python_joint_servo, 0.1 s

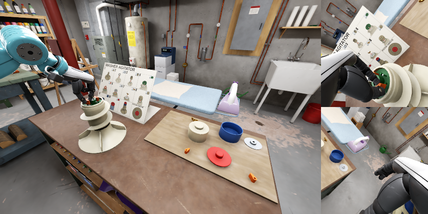R joints 153 65 -75 97 99 -116 35, 397 -368 421, 0 0 -100, 100 0 0, 96, tips 15 -12 123, 21 106 124, 4 106 125. L joints 143 80 -105 109 83 -79 17, 504 428 219, 2 17 -98, -99 14 0, 1, tips 15 -35 125, 16 -56 126, 7 -45 65. Torso joints 205. Base. Head 18 32. Camera 198 28 440, 81 26 -53, 31 -95 0
right.servo_j([2.662, 1.135, -1.306, 1.692, 1.735, -2.018, 0.607])
right.gripper.move(0.096)
right.move_thumb(0.015, -0.012, 0.123)
right.move_index(0.021, 0.106, 0.124)
right.move_middle(0.004, 0.106, 0.125)
left.servo_j([2.494, 1.401, -1.831, 1.911, 1.455, -1.384, 0.305])
left.gripper.move(0.001)
left.move_thumb(0.015, -0.035, 0.125)
left.move_index(0.016, -0.056, 0.126)
left.move_middle(0.007, -0.045, 0.065)
torso.move(0.205)
base.move(0.000, 0.000, 0.000)
head.move(0.315, 0.555)

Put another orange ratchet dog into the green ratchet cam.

left.gripper.move(0.005)
left.move_thumb(0.015, -0.032, 0.125)
left.move_index(0.016, -0.059, 0.126)
